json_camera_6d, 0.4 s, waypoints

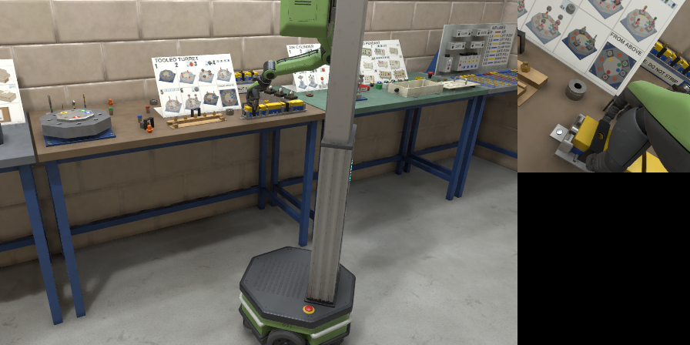R -32 -328 2080, -10 92 38, -51 -37 78, 31, tips 16 14 124, 16 76 125, 6 45 63, -10 43 55. Base. Camera 1472, 3 -91 -41
{"arm": {"position": [-0.032, -0.328, 2.080], "rotation": [-0.855, 0.114, -0.506, -0.509, -0.374, 0.775], "gripper": 0.031, "thumb": [0.016, 0.014, 0.124], "index": [0.016, 0.076, 0.125], "middle": [0.006, 0.045, 0.063], "ring": [-0.010, 0.043, 0.055]}, "base": [0.000, 0.000, 0.000]}

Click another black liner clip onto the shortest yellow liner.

{"arm": {"position": [-0.032, -0.328, 2.080], "rotation": [-0.855, 0.114, -0.505, -0.508, -0.374, 0.776], "gripper": 0.036, "thumb": [0.016, 0.011, 0.124], "index": [0.015, 0.082, 0.125], "middle": [0.006, 0.043, 0.071], "ring": [-0.010, 0.040, 0.063]}, "base": [0.000, 0.000, -0.001]}
